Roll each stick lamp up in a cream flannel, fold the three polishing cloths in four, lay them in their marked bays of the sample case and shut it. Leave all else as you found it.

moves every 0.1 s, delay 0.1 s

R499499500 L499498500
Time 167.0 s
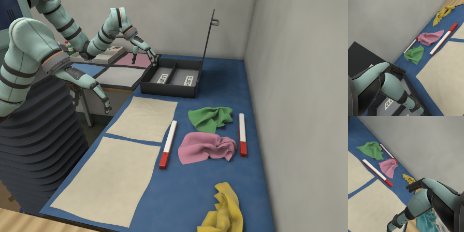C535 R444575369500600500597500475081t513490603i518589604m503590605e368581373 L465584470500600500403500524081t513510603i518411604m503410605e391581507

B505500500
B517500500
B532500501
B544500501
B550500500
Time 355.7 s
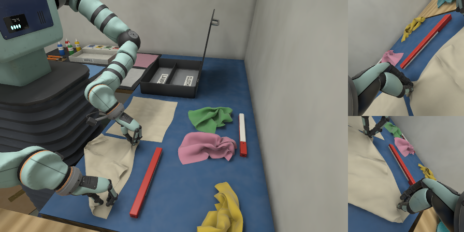C535 R453628332502600501599498516008t513529605i518550606m503550605e371551296 L464625387502600499402503521000t512467604i518461605m506462605e454559463

R499500500499514499500t500494500i500506500m500506500
R499499501499513499500t500498500i500501500m500501500
R498499501500512500500t500494500i500506500m500505500
R498499501500511500500t500498500i500501500m500501500
R499499501499509500500t500495500i500505500m500505500
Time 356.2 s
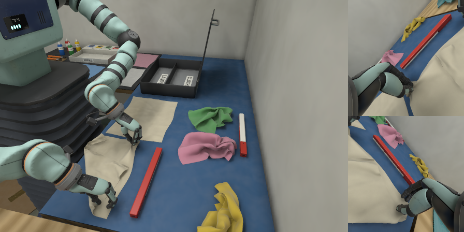C535 R453628331502600500599498490018t513524605i518555606m503555605e366560301 L464625387502600499402503521000t512467604i518461605m506462605e454559463

R500499501499507500500
hold
R499498501
hold
hold
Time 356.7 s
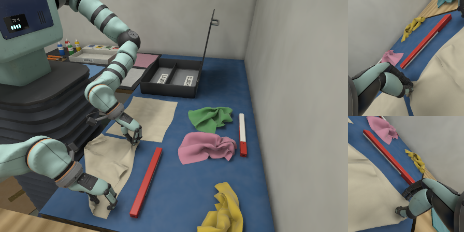C535 R453628331502600500598498479028t512519605i518560606m503560605e365563304 L464625387502600499402503521000t512467604i518461605m506462605e454559463

hold
R499501501
R498503502
R497503502
R497504501
R498503501
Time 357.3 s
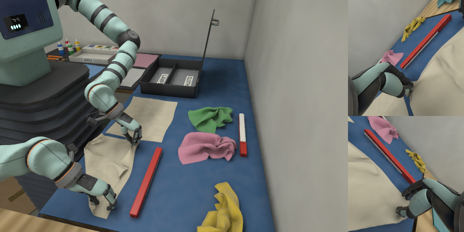C535 R452629331502600500598497480027t512520604i518560606m503560605e365563304 L464625388503600499402503521000t512467604i518461605m506462605e454559463

Rt501498500
R499502501
Rt502497501
Rt502496501
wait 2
Rt503495501
R498503501
hold
R498502501t503494501
hold
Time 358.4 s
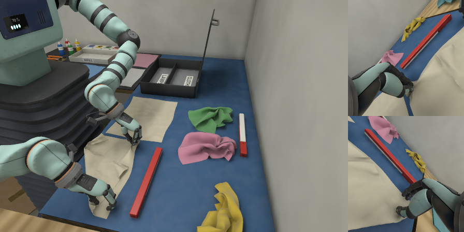C535 R452629331502600500598498480026t512521604i518560606m503560605e365563304 L464625387503600499402503521000t512467604i518461605m506462605e454559463

hold
Rt501499500i500497499
Rt501505500i500494499m500498500
R497503502t501512498i499490498m500496499
R497502502t502519495i499487496m500493498
R498502501t503519494i499488496m500493498
R499502501m500494498
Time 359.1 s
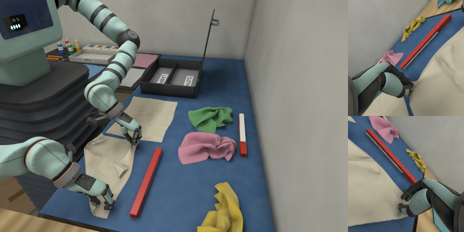C535 R451630331502600500598498480007t513532602i517548603m503555604e364563304 L464625388503600499402503521000t512467604i518461605m506462605e454559463

Ri500496499m500495499
R497500502t500503499m500496500
R496501502t501505499i500495499m500496500
hold
R496502502t501507498i500493498m500495499
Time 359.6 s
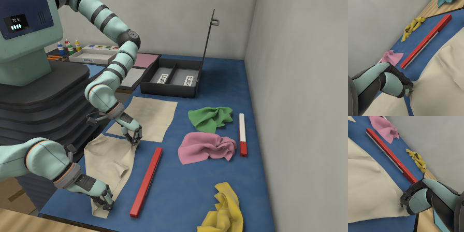C535 R451630331503600499598497480000t514538600i517546603m503552603e363564305 L464625387503600499402503521000t512467604i518461605m506462605e454559463

Rt501506498i500493498
R496502502t501507497i500491497m500495499
R496502502
R496502502t501508497i499489496
R495503502m500498500
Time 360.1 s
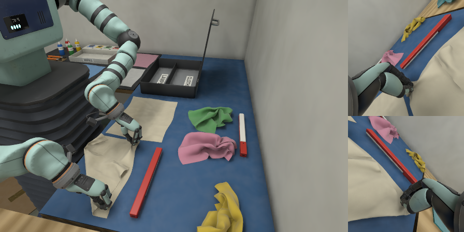C535 R451630331503600499598497479000t514540600i518547604m503546602e363564305 L464625387502600499402503521000t512467604i518461605m506462605e454559463

Rt501504499i499491497m500500501
R495503502t499491504i500504501m500501503
Rt500495503i500499500m500503502
R495503502t500493504i501502501m500501502
Rt500499502i501502501m500497501
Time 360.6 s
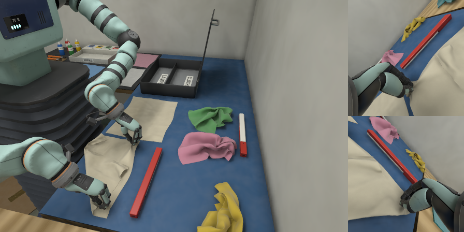C535 R450630332503600499598497479000t513537602i517550605m503547604e362564305 L464625388503600499402503521000t512467604i518461605m506462605e454559463

hold
R497503501t500500502m501500500
Rt500501501
Rt500502501
Rt500503499i500495499m500497499
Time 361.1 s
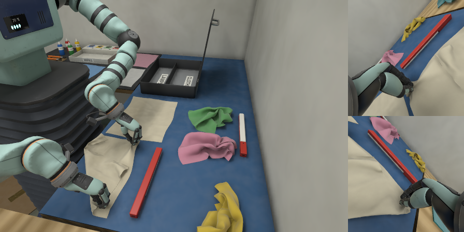C535 R449629332503600499598497480000t513540604i518552606m504548605e362563305 L464625388503600499402503521000t512467604i518461605m506462605e454559463

Rt501510495i499489497m500494498
R500499501500500500500t502518491i499483494m500490496
R500498501t502518491i499483493
R499497502i499485494
R498494503
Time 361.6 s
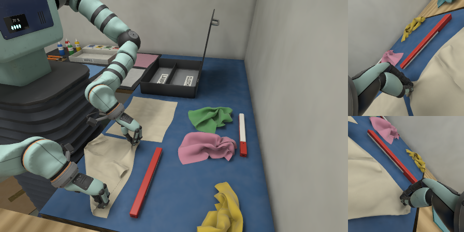C535 R450629332503600500598497479000t513545602i519548605m504543604e362564305 L464625387502600500402502521000t512467604i518461605m506462605e454559463

R499492504
R501492505t502512494i498489495m500495498
R502494506500498501500t501502499i498492498m500497500
R502495507500496501500t500487502i499500500m500505501
R502495509500494500500t500486502i499501500
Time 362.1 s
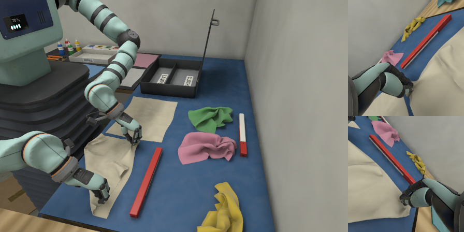C535 R450627334502600500598498482000t513543603i519548605m503543605e363563304 L464625387503600499402503521000t512467604i518461605m506462605e454559463

R503495511500492500500t500487501i499502500m500506500
R503495513500490500500t500491501i499503500m500504500
R503495515500488500500t500494500i500504500m500504500
R503496515500487500500t500495500i500504500m500504500
R504496515500486500500t500495500i500505500m500505500
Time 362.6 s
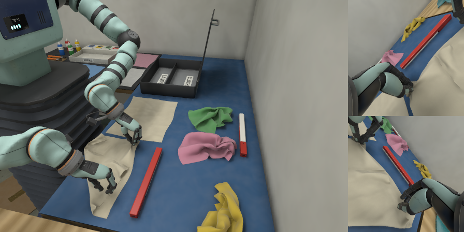C535 R452625340502600500600498500010t513528604i518551605m504551605e366561303 L464625387503600499402503521000t512467604i518461605m506462605e454559463

R504496516500485501500
R504496516500485501500t500495500i500505500m500505500
R504497516501485500500i500503500
R504497516501485500500t500494500i500505500m500505500
R503496515500486500500t500497500i500503500
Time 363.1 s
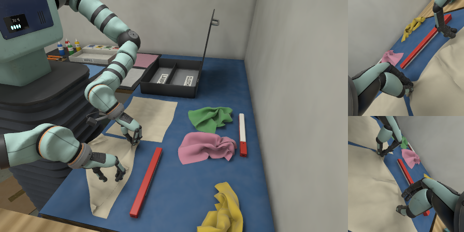C535 R454624349502600500596498528022t512522604i518557605m504557605e374557300 L464625387503600499402503521000t512467604i518461605m506462605e454559463

R503496514500488500500t500495500i500505500m500505500
R503497513500489500500t500498500i500503500m500503500
R502497511500490501500t500494500i500505500m500505500
R502497509500492501500t500494500i500505500m500505500
R501497506500495500500
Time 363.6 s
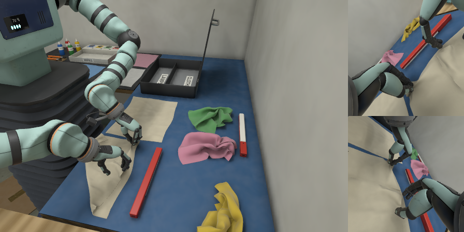C535 R456623355501600500588499548034t512516604i518563605m503563605e382553299 L464625387503600499402503521000t512467604i518461605m506462605e454559463

hold
hold
hold
Rt501500500m500499500
R499498496500504500500i500499500
R498496490500508500500t500502500m500498500
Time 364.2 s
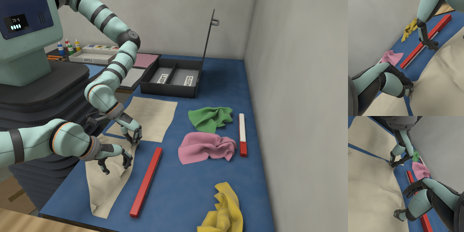C535 R456622356501600500587499550041t513512604i518566605m503566605e384552299 L464625387502600499402503521000t512467604i518461605m506462605e454559463

R497495486500511500500t500505500i500497500m500499500
R497495484500513500500t500502500i500498500m500498500
R496495482500514499500t500505500i500497500
R496495481500514499500t500501500m500498500
R497496482500514500500t500504500i500497500m500499500
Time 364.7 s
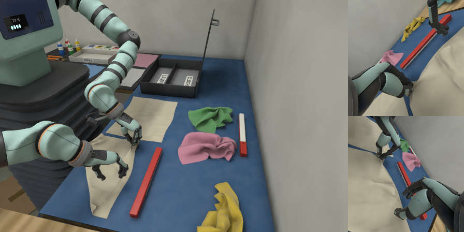C535 R455621347501600501596498529034t513516604i518563605m503564605e377553298 L464625387502600499402503521000t512467604i518461605m506462605e454559463

R498498484500514500500t500499500i500499500m500499500
R498499486499514500500t500499500
R498501486499514499500t500499500m500501500e492505503
R498503487500514499500m500499500e492506504
R498505487500513500500t500501500
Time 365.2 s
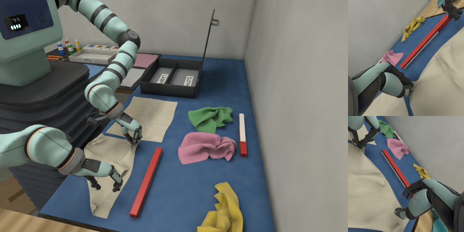C535 R454621337502600501600498502033t513517604i518562605m504563605e370555299 L464625387502600499402503521000t512467604i518461605m506462605e454559463

R498506488499513500500t500504500i500497500
R499506489499512499500t500501500i500499500m500498500
R499505491499510499500t500504500i500497500m500499500
R498503493499508500500t500499500i500501500
R499501497500505500500
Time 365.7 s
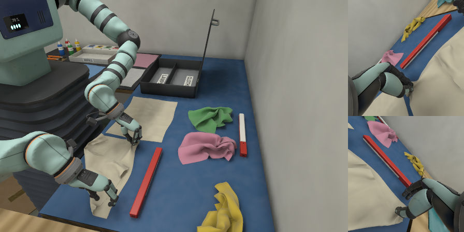C535 R454625331502600500598498480028t513519604i518559605m504561605e366560302 L464625387502600499402503521000t512467604i518461605m506462605e454558463

Ri500501500
hold
hold
R500496506499495500500
R501495511499490500500t500499500i500501500m500501500
R501494514500487500500
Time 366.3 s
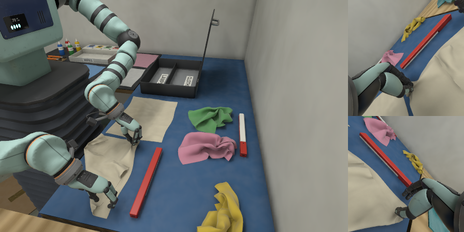C535 R454625331502600500598498480030t513518604i518561605m504561605e366561302 L464625387503600499402503521000t512467604i518461605m506462605e454558463

R501493517500485499500
R501493518500483499500t500499500i500501500
R502493518500482500500t500499500i500501500m500501500
R502494518500483500500
R502495517500484500500t500499500i500501500
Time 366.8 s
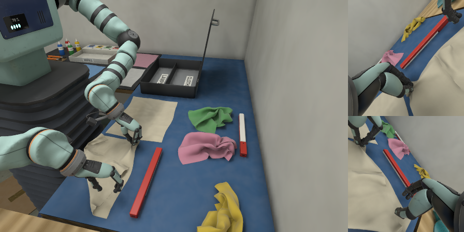C535 R455622340503600500599497510032t513517604i518562605m504562605e371556299 L464625387503600499402503521000t512467604i518461605m506462605e454558463

R501497517501484500500
R501499517501483501500
R502500517500483501500
R502500518500483500500t500499500m500501500
R501500518500483500500
